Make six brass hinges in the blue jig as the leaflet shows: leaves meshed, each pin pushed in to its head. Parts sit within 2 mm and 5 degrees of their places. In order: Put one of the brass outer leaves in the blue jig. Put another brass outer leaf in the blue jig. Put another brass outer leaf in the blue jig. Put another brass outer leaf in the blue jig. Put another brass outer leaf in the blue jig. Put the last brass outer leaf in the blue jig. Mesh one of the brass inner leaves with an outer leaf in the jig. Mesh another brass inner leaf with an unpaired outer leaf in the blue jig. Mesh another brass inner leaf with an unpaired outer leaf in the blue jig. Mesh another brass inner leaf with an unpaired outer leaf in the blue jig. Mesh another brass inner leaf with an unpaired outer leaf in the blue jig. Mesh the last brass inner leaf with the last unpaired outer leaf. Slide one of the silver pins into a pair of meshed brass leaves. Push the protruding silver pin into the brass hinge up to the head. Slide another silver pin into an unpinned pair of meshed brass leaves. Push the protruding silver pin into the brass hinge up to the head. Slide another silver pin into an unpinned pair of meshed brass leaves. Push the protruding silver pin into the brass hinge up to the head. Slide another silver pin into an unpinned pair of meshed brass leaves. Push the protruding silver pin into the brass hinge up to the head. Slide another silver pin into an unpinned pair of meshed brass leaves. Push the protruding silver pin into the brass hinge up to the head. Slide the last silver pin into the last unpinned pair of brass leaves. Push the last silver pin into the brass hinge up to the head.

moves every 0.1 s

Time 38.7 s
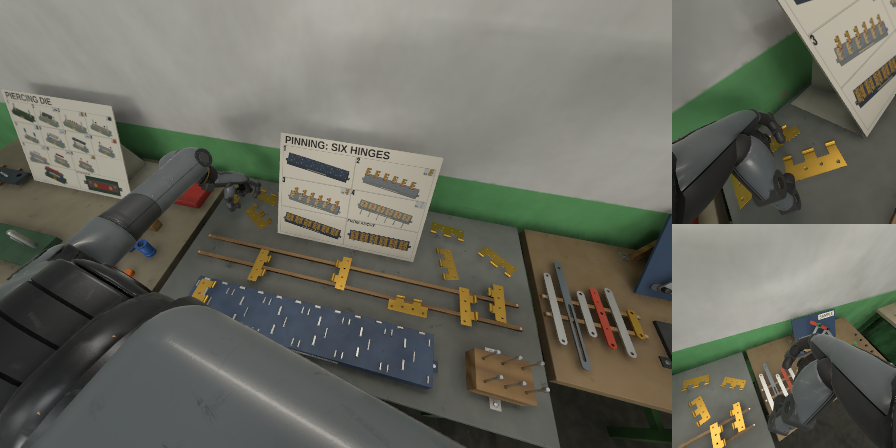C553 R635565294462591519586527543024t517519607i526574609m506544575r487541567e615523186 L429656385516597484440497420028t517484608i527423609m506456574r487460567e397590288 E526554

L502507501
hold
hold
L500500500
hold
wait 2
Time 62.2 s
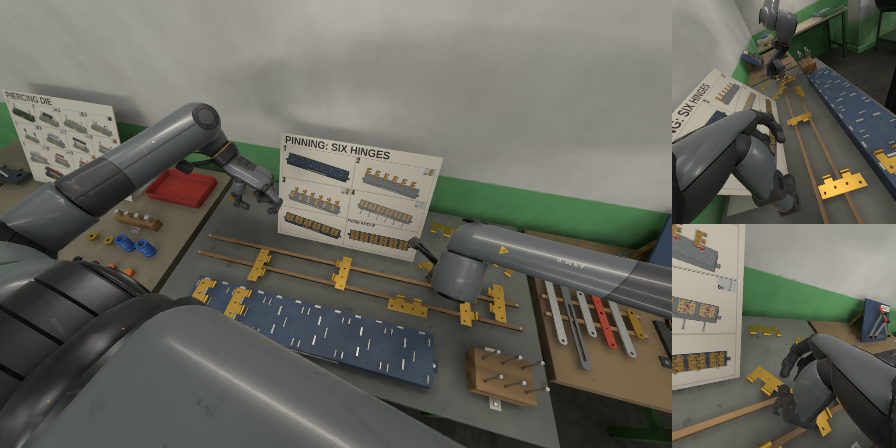C553 R563646318487598516584502554004t518532608i525560609m506544575r487540567e614560251 L452623350496598479400497509030t517485608i527422609m506456575r487460567e388574288 E526554

R502496499495507497500
R502497500494510496500
R503499500493512495500
R503504499492512495500
R503512499491512495500
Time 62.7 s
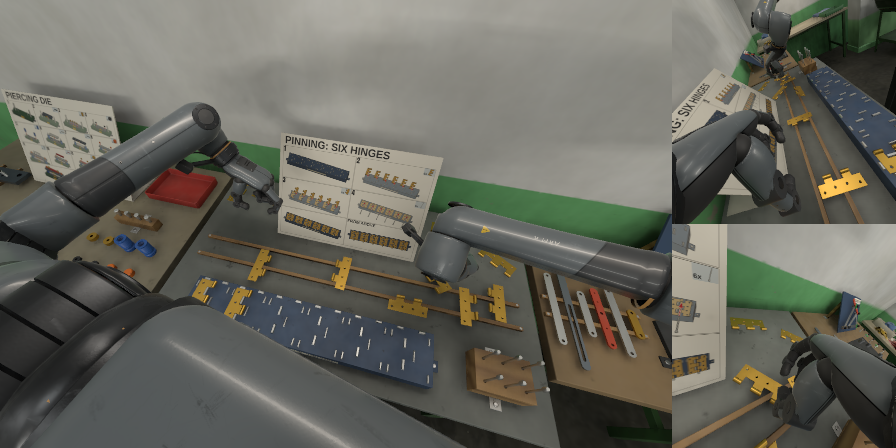C553 R565646318497600505593501537005t518531607i525562609m506544575r487540567e609561257 L452623350496598479400497509030t517485608i527422609m506456575r487460567e389574288 E526554

R503519499491511496500
R503523499493510497500
R502522498495507498500
R501517499497505498500
R501510500498503499500
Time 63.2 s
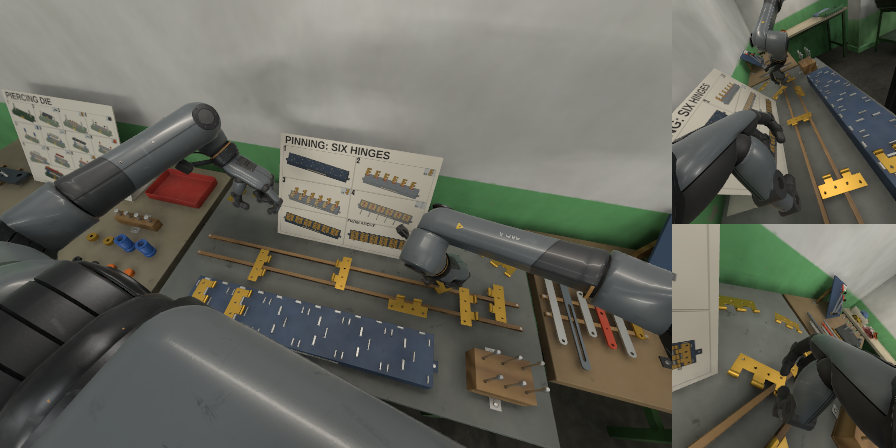C553 R566656317501600495597500523005t518531607i525562609m506544575r487540567e602569263 L452623350496598479400497509030t517485608i527422609m506456575r487460567e389574288 E526554

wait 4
R500500500
hold
hold
R499506504
R497512508
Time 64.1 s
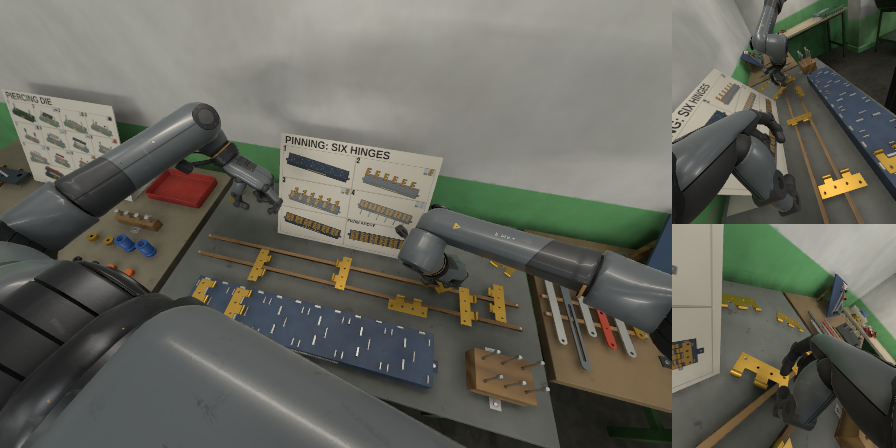C553 R566659318501600494597500522005t518531607i525562609m506544575r487540567e601570263 L452623350496598479400497509030t517485608i527422609m506456575r487460567e389574288 E526554

R496516511
R496518512500500499500
R498516507
R499512501
R501507499
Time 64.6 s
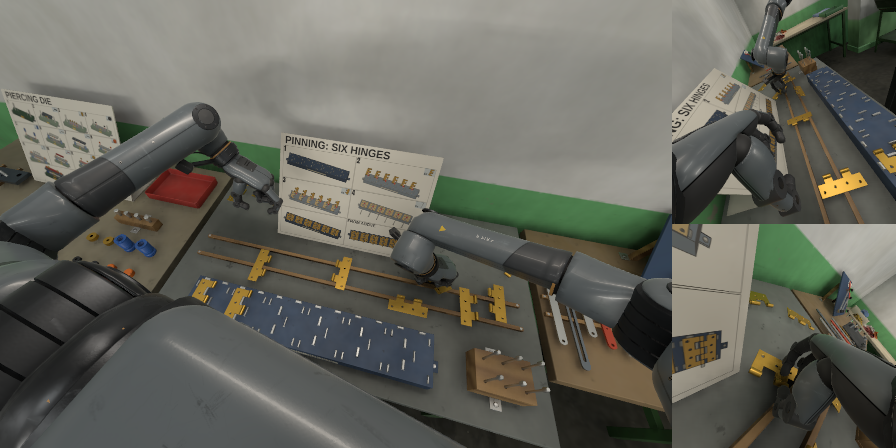C553 R565666321502600494597499522005t518531607i525562609m506544575r487540567e596575266 L452623350496598479400497509030t517485608i527422609m506456575r487460567e389574288 E526554

R500504499
hold
hold
Rt500504500i500497500
Rt500506500i500495500
hold
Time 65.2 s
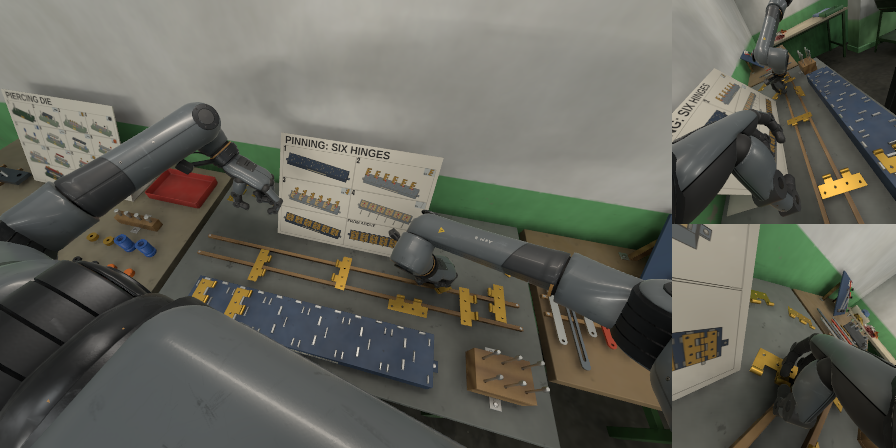C553 R565667321502600494597499522001t518534607i525559609m506544575r487540567e595575266 L452623350496598479400497509030t517485608i527422609m506456575r487460567e389574288 E526554

Ri500495500
Rt500497500i500495500
Ri500495500
Rt501505497i500495497m500500499r500500499
Ri500497497m500500497r500500497
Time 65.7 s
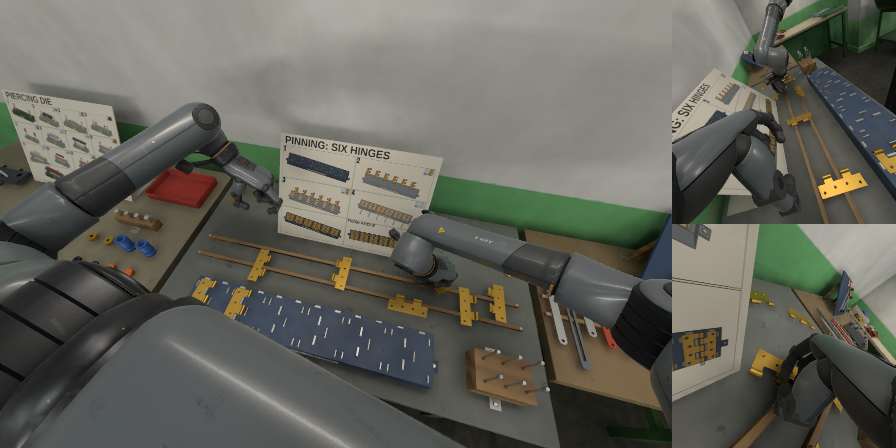C553 R565667321502600494597499522000t518533607i524553609m506544575r487540567e595575266 L452623350496598479400497509030t517485608i527422609m506456575r487460567e389574288 E526554

Rt501508498i500498498
Ri500496498m500500497r500500497
Rt501507498m500500498
Rt501507497i500494496m500500498r500501498
Rt501508497i500493496
R501500500
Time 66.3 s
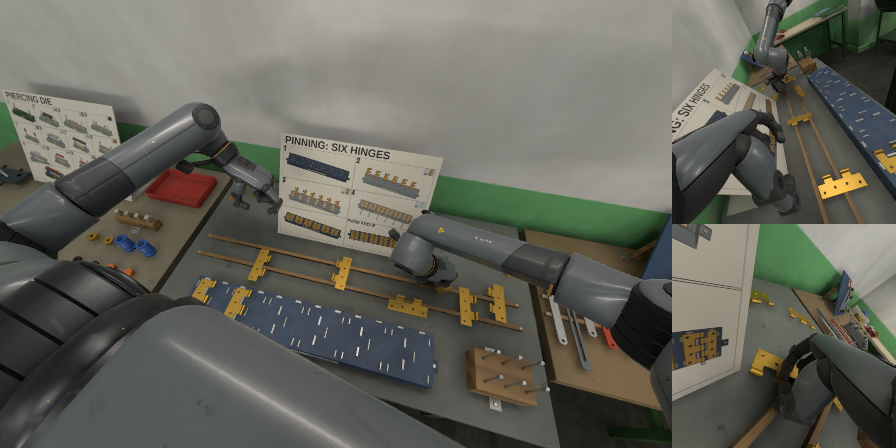C553 R565667321502600494597499522000t517537607i525555609m506544570r487541562e595575266 L452623350496598479400497509030t517485608i527422609m506456575r487460567e389574288 E526554

R501497500t501509496i499491495m500500499r500500499
R500493499
R498486498500498500500t502510495i499490494m500500498r500500499
R497479497500495500500t502511495i499489493r500500499
R495472494501491500500
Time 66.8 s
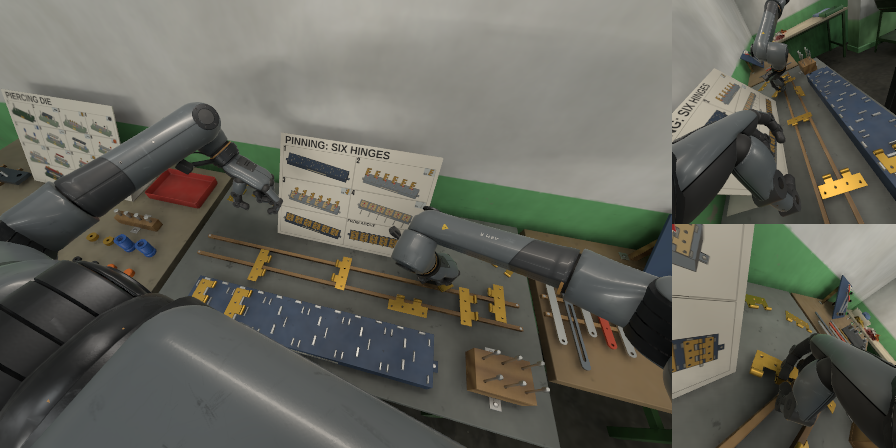C553 R564663321502600494597499524000t517537608i525555609m506544568r487541561e598572266 L452623350496598479400497509030t517485608i527422609m506456575r487460567e389574288 E526554

R491468492501487500500t502512494i499488492m500500499r500500499e515480495
R489467490501483500500e515481493
R488468488501481500500t503513493i499487491m500500499e513478494
R487469488501481500500e513476494
R487472488501481500500t503514492i499486490m500500499r500501499
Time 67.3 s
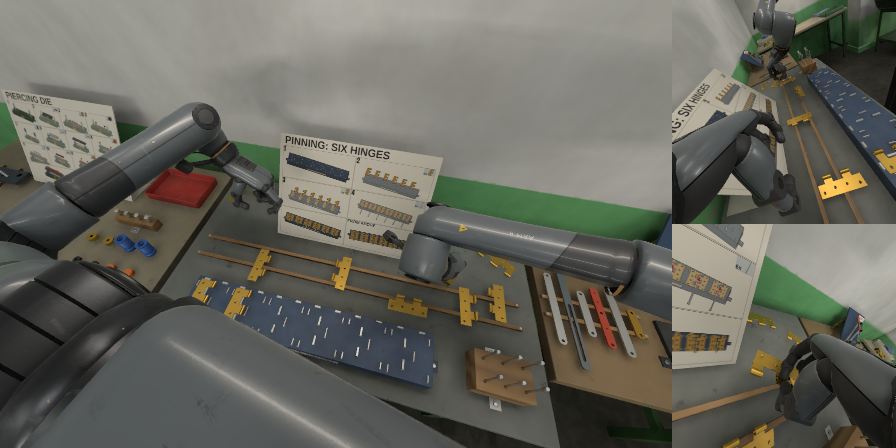C553 R559646316503600497586498551000t517537608i525555610m506544567r487541560e605560262 L452623350496598479400497509030t517485608i527422609m506456575r487460567e389574288 E526554

R487474489501481500500
R488476489501481500500t503515492i499484489m500501499r500501499
R488479488501481500500
R488482488501481501500t504516491i499484488m500500499r500500499
R487484489501481501500
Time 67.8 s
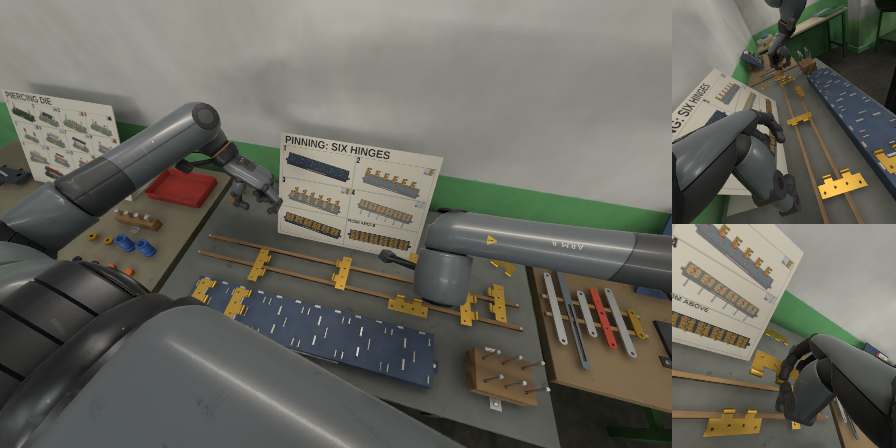C553 R552633310504600501563497578000t517537608i525554610m506545566r487542559e611549258 L452623350496598479400498509030t517485608i527422609m506456575r487460567e389574288 E526554

R488486489501481501500t504517490i499483487m500500499r500500499
R488489488501481501500
R488491489501481501500t504518489i499482486m500501499r500500499
R488494489501481501500
R488496489501480501500
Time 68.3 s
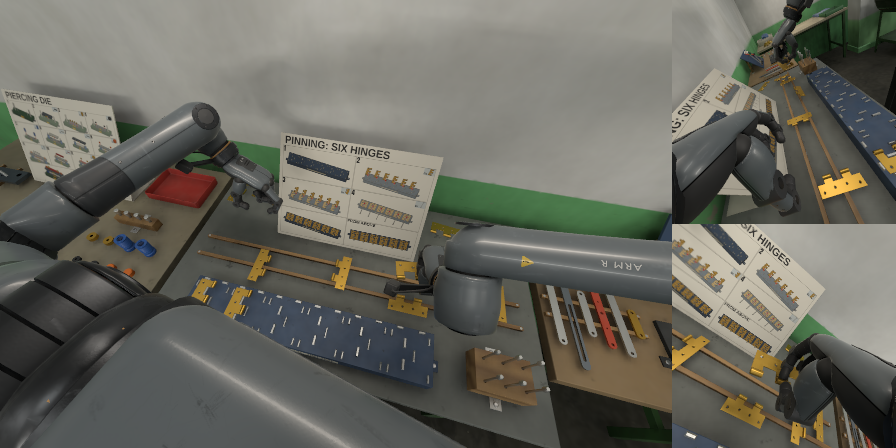C553 R544626304501600504528496596000t517538608i525555610m506545564r487542557e615542252 L452623350496598479400498509030t517485608i527422609m506456575r487460567e389574288 E526554

R488497489501480501500
R488499488500481502500
R487501488500481502500
R487502489501481502500
R488504490501481502500
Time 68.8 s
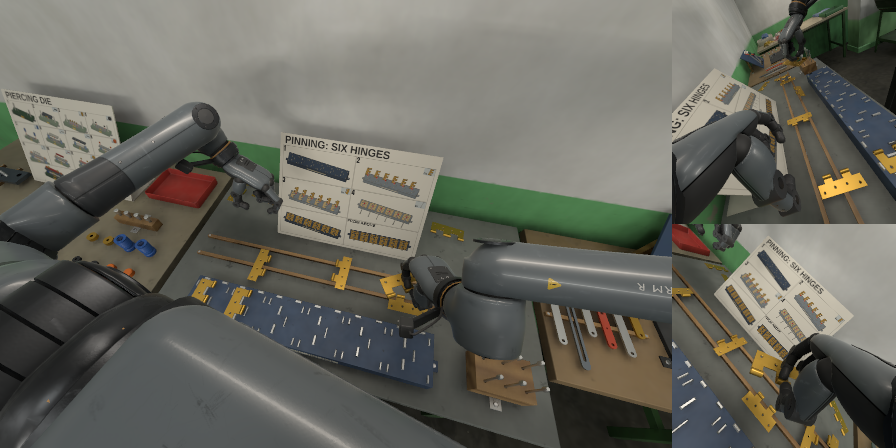C553 R537626298497600505492494600000t517538608i525554610m506545564r487542557e617539246 L452623350496598479400497509030t517485608i527422609m506456575r487460567e389574288 E526554

R488506489500481502500
R488508489500481501500
R488510489500481501500
R488512489500481502500
R488513490500481502500
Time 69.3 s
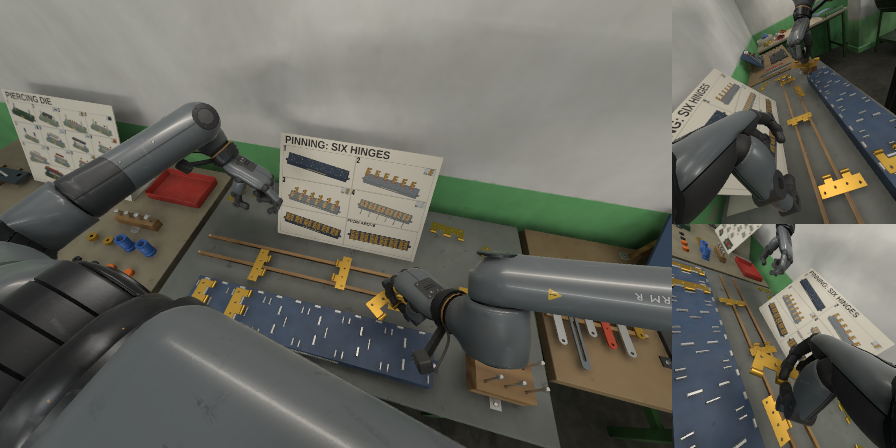C553 R531630293494600504461494592000t517538608i525554610m506545564r487542557e617538246 L452623350496598479400497509030t517485608i527422609m506456575r487460567e389574288 E526554

R488515490500481502500
R488517489500481502500
R488519489499481502500
R488521489499481502500e489503519
R488523490500481501500e486506522
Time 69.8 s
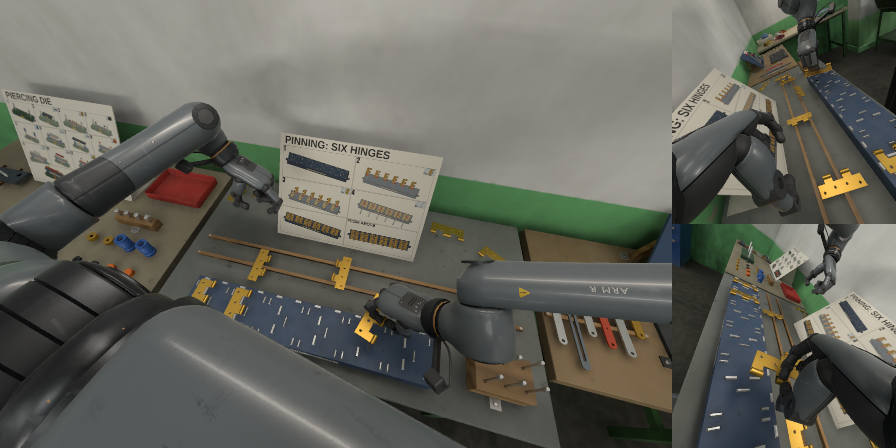C553 R525640287490599501431492572000t517538608i525554610m506545564r487542557e613539253 L452623350496598479400497509030t517485608i527422609m506456575r487460567e388574288 E526554

R488524490500481501500e483505525
R489523491499482501500e481506525
R490521492499485501500e481505523
R493515494499490501500
R496509496500494501500
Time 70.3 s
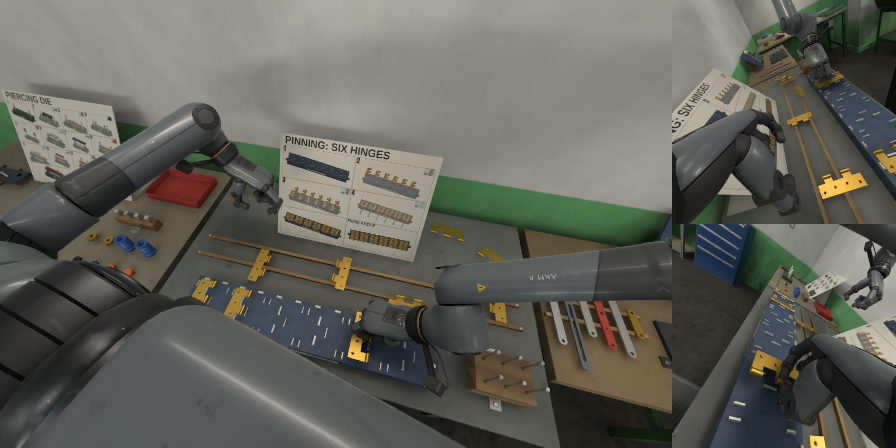C553 R519652282488599497412491547000t517538608i525555610m506545564r487542557e604542265 L452623350496598479400497509030t517485608i527422609m506456575r487460567e389574288 E526554

hold
R500501499500499500500
hold
hold
hold
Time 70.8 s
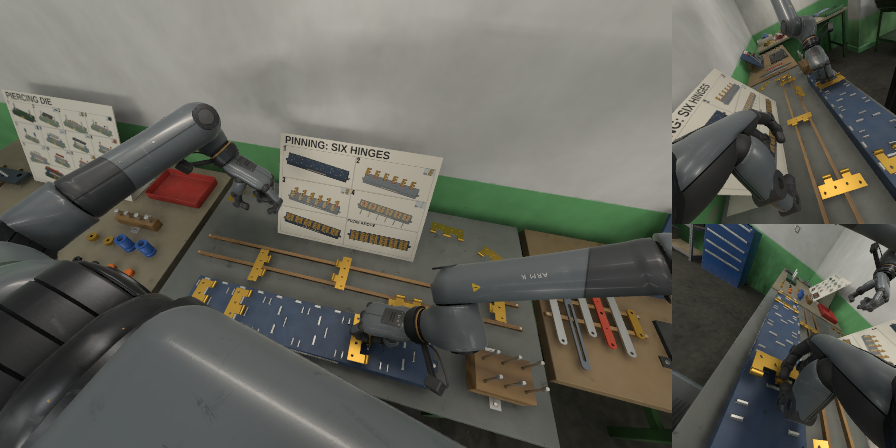C553 R518653282488599496411491544000t517538608i525555610m506545564r487542557e603542267 L452623350496598479400497509030t517485608i527422609m506456575r487460567e388574288 E526554

hold
hold
R497501498501501500500t505518490i499481485m500500499r500501499
R495503497501503499500
R495505496501503498500
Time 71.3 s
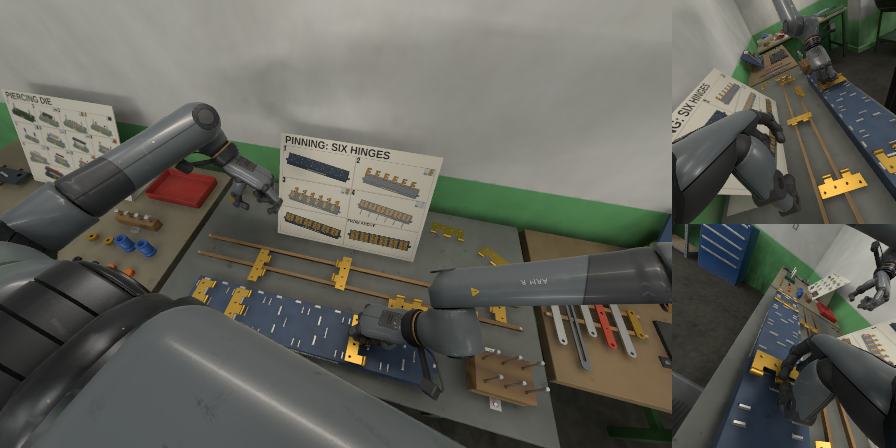C553 R517654281489599497412491546000t517538608i525554610m506545563r486543556e604545265 L452623350496598479400497509030t517485608i527422609m506456575r487460567e389574288 E526554

R496505498502502498500
R498504499
R500503500
R500502500
hold
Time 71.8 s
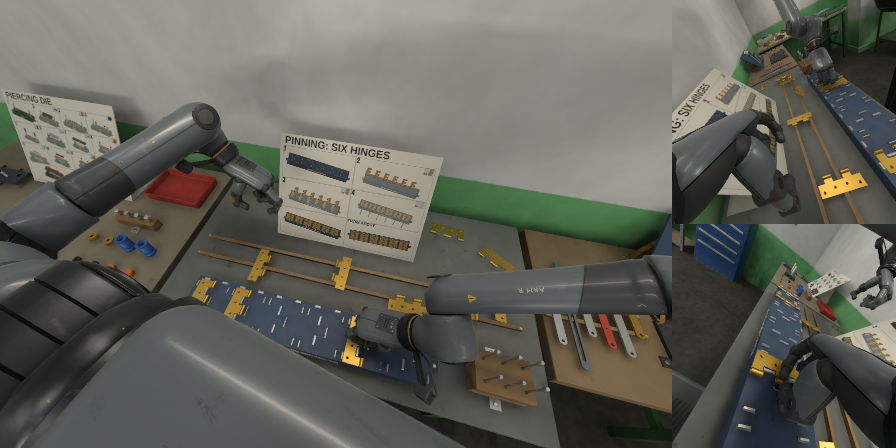C553 R516656281490600499412492547000t517538608i525554610m506545563r486543556e606550264 L452623350496598479400497509030t517485608i527422609m506456575r487460567e389574288 E526554

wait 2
Rt502509495i499490493
Rt500501500i500499500
Rt500499500i500501500
Rt500498500i500502500
Rt500497500i500503500
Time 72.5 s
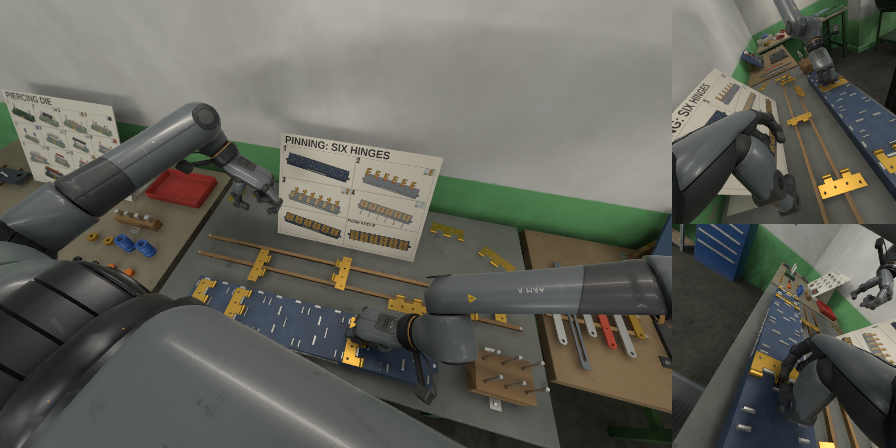C553 R516656281490600499412492547000t516536608i525556610m506545563r486543556e606550264 L452623350496598479400497509030t517485608i527422609m506456575r487460567e389574288 E526554

Rt500497500i500503500
Rt501494500i501506500m500499505r500498504
Rt501496500i501505499m500500506r500499505
Rm500500506r500499505
Rm500500506r500499506
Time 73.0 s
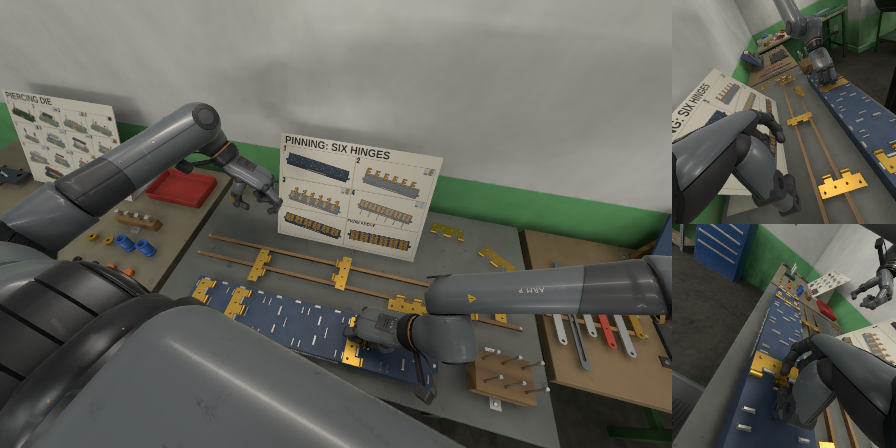C553 R516656281490600499412492547006t517531608i525562609m506545569r487542561e606550264 L452623350496598479400497509030t517485608i527422609m506456575r487460567e389574288 E526554

Rm500499505
Rm500499504r500499504
hold
Rm500500501
Rr500500501
R500499500i500499500
R500496500
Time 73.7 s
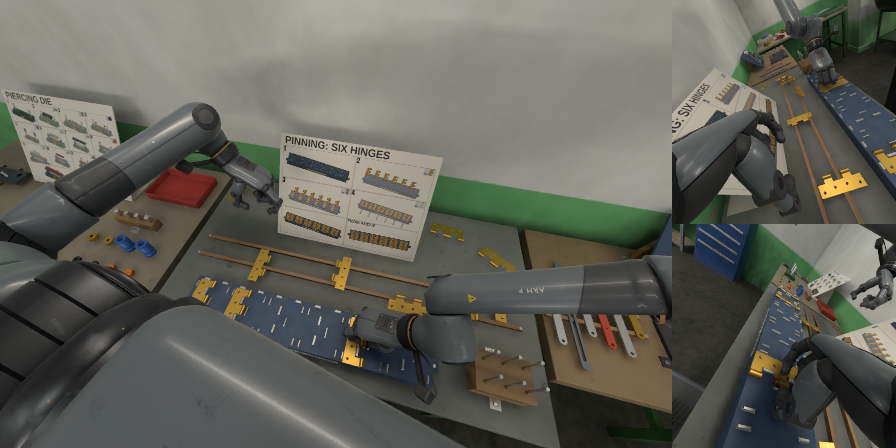C553 R516656281490600499412492547006t517530608i525562609m506544574r487540567e606550264 L452623350496598479400497509030t517485608i527422609m506456575r487460567e389574288 E526554

R502491501500501500500
R506486505499503500500
R511483511499507500500
R518482518500512499500
R524483524500515499500
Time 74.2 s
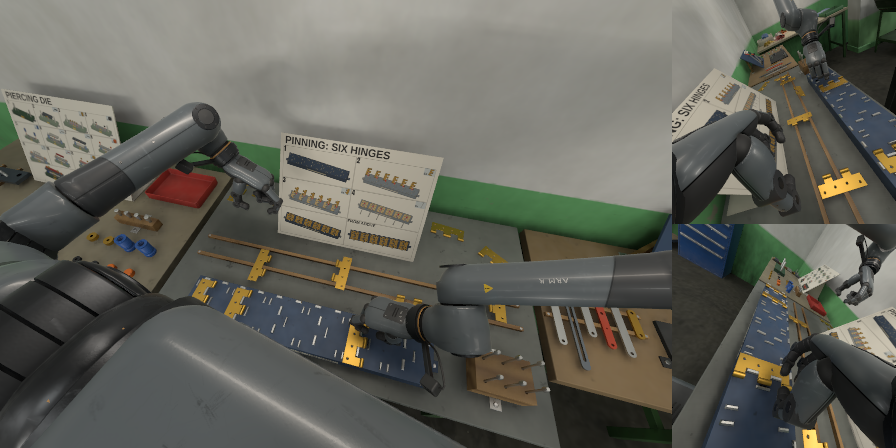C553 R521649285491600499417493556006t517531608i525562609m506544575r487540567e609543260 L452623350496598479400498509030t517485608i527422609m506456575r487460567e389574288 E526554

R529486529499518500500
R531490532499519500500
R531493532499519499500
R531496532499519499500
R531498532499520499500
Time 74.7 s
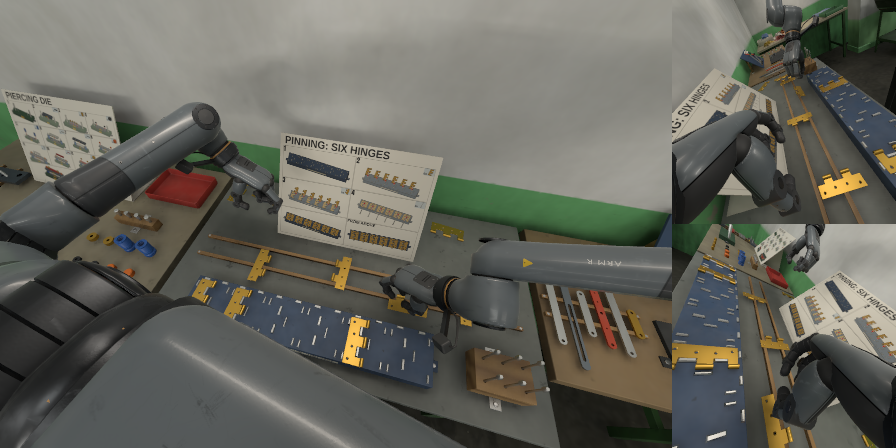C553 R537644302492600500441495581006t517531608i525562609m506544575r487540567e614538252 L452623350496598479400498509030t517485608i527422609m506456575r487460567e389574288 E526554

R532499531499520499500
R532499531500519499500
R531500531500519500500
R531500532499520500500
R531500532499520499500
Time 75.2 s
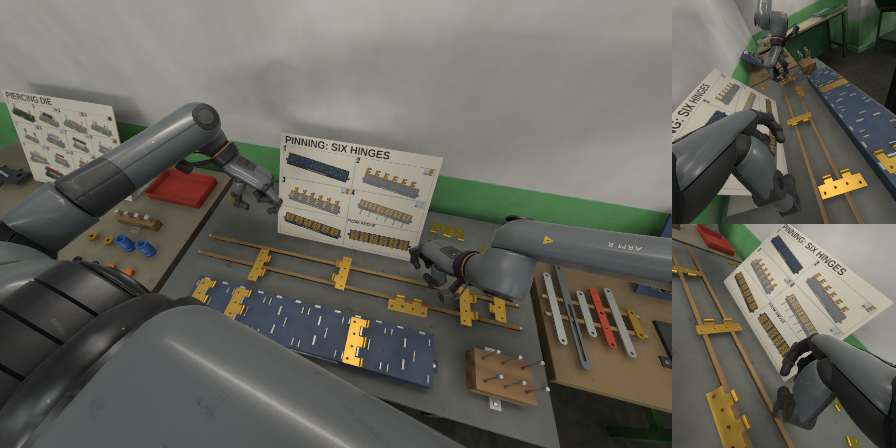C553 R554644319493600501474497597006t517531608i525562609m506544575r487540567e616541249 L452623350496598479400497509030t517485608i527422609m506456575r487460567e388574288 E526554

R531500532499519499500
R531500532500519500500e496502507
R531500532500519500500e495503509
R531502532499519499500
R531506531499519500500
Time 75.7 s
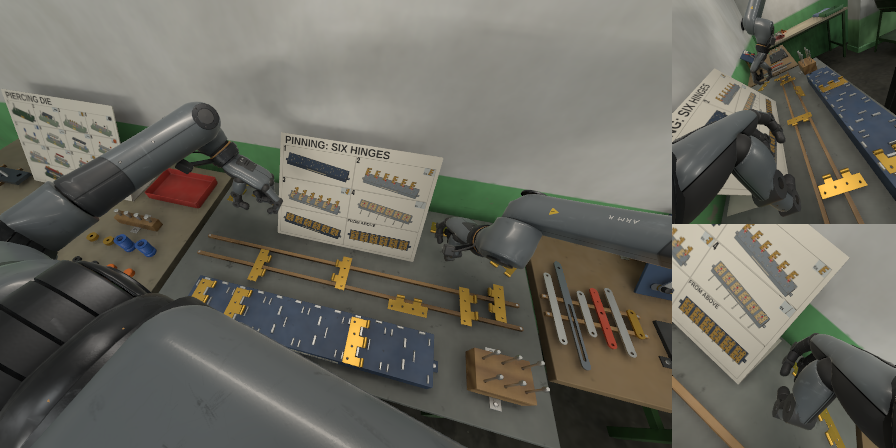C553 R571644335494600501510499600006t517531608i525562609m506544575r487540567e614543253 L452623350496598479400497509030t517485608i527422609m506456575r487460567e389574288 E526554

R532512532500520500500
R531518532500520500500
R529522530499518500500
R526523527499516500500
R520520521500513500500
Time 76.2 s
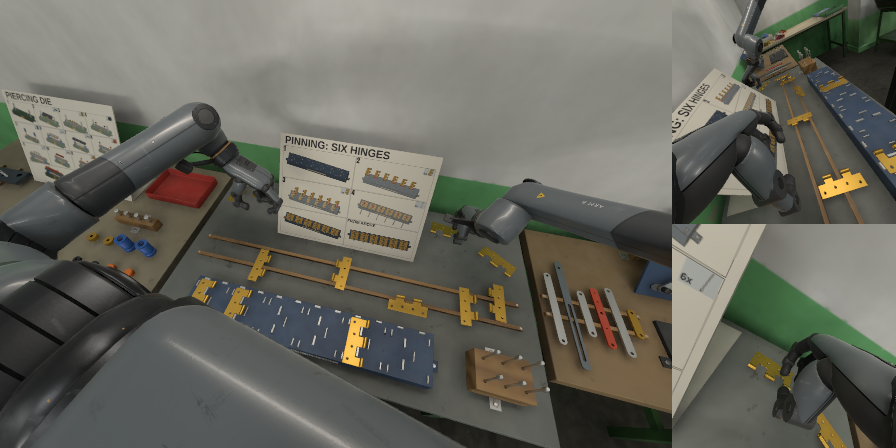C553 R587654351493600501543502590006t517531608i525562609m506544575r487540567e607553261 L452623350496598479400497509030t517485608i527422609m506456575r487460567e388574288 E526554

R513515513501508499500
R507508506501504499500
hold
R500500500
R500501500500500500500
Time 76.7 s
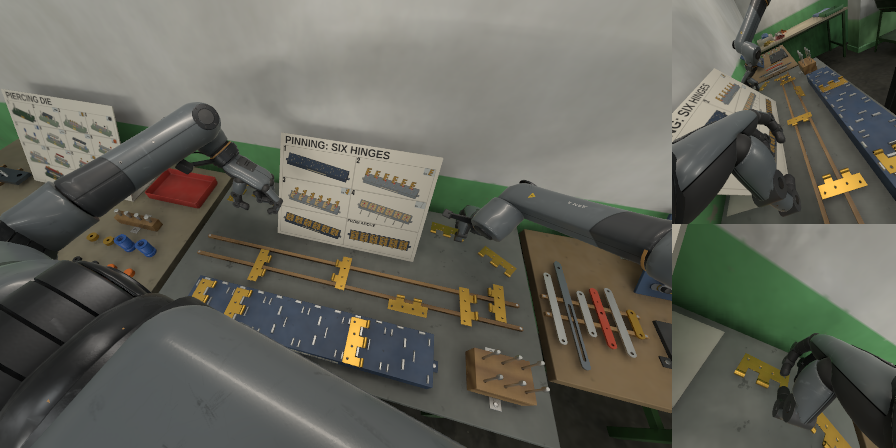C553 R591658355494600502550501587006t517531608i525562609m506544575r487540567e604558264 L452623350496598479400497509030t517485608i527422609m506456575r487460567e389574288 E526554

hold
hold
hold
hold
R498505503
R495512506
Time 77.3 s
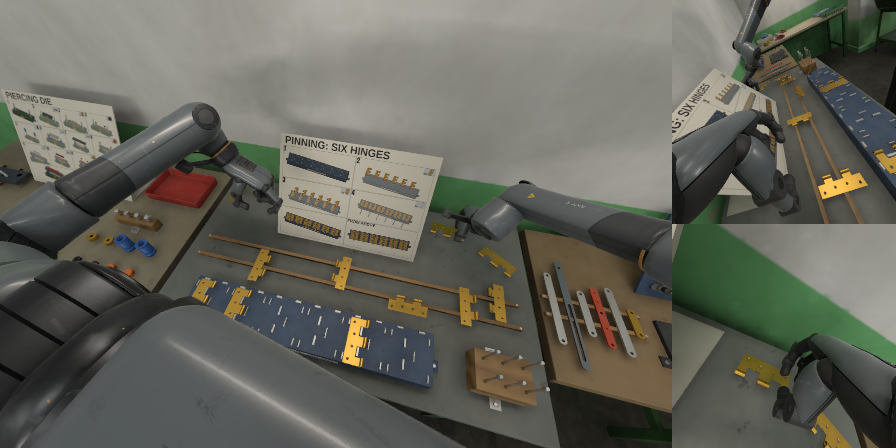C553 R591658355494600502550501587006t517531608i525562609m506544575r487540567e604558265 L452623350496598479400497509030t517485608i527422609m506456575r487460567e389574288 E526554

R493519507
R494521508
R496518505
R499513501
R500507500
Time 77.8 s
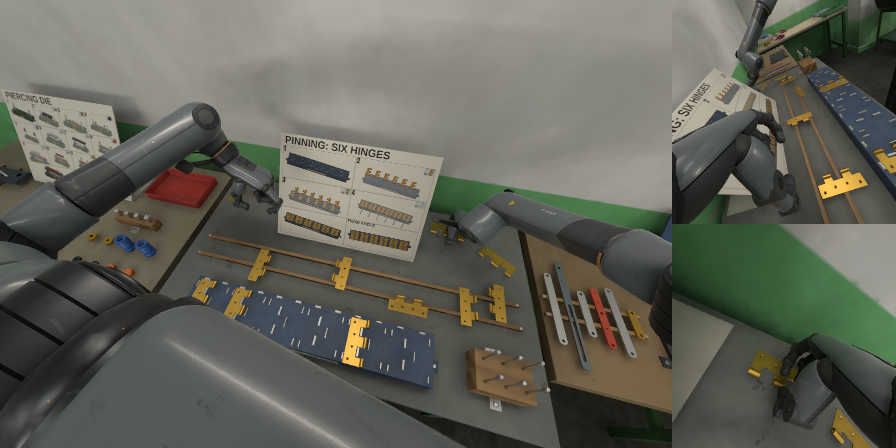C553 R588668358494600502550501587006t517531608i525562609m506544575r487540567e598566268 L452623350496598479400497509030t517485608i527422609m506456575r487460567e389574288 E526554

R500504499
hold
hold
Rt500505500i500495500
hold
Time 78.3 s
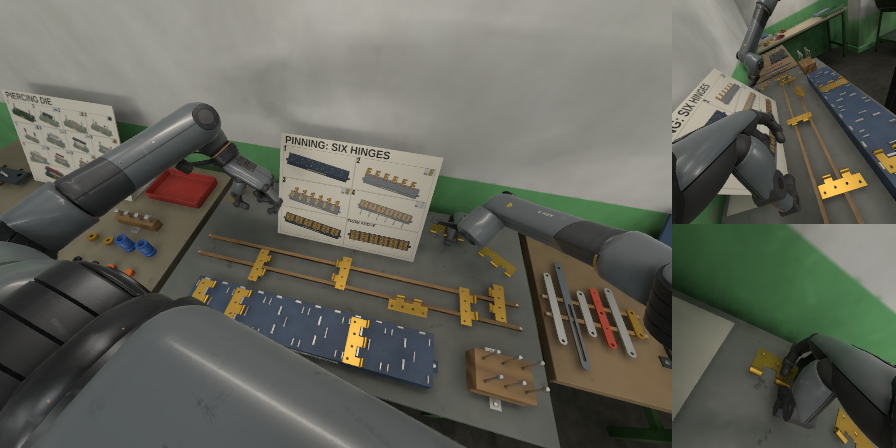C553 R588669358494600502550501587002t517533608i525559609m506544575r487540567e598566268 L452623350496598479400497509030t517485608i527422609m506456575r487460567e389574288 E526554

hold
Rt500498500i500496501
R501501500i500496501
Ri500496500
Rt500501500i500499500
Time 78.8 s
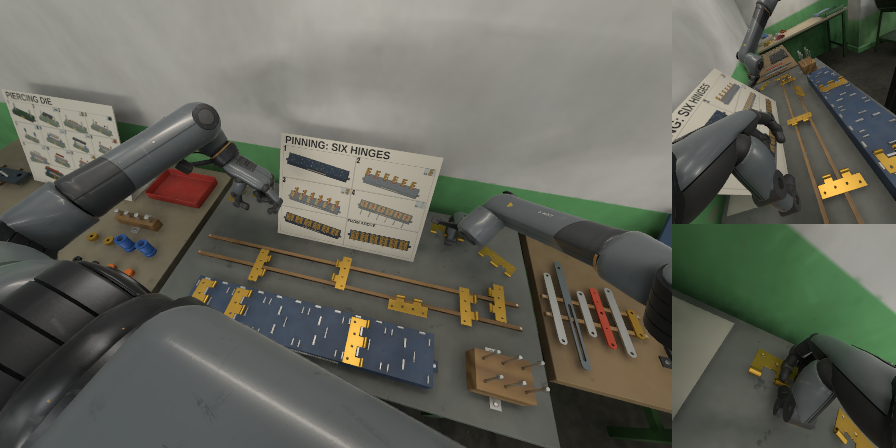C553 R589669359494600502550501587000t517532608i524553609m506544575r487540567e598566268 L452623350496598479400497509030t517485608i527422609m506456575r487460567e389574288 E526554

Rt501506498i500498498m500500499r500500499
Rm500500498r500500498
Ri500497499r500500497
Rm500500498
Rt500505498i499496498m500500498r500500498
Rt500506498i499495498m500500498
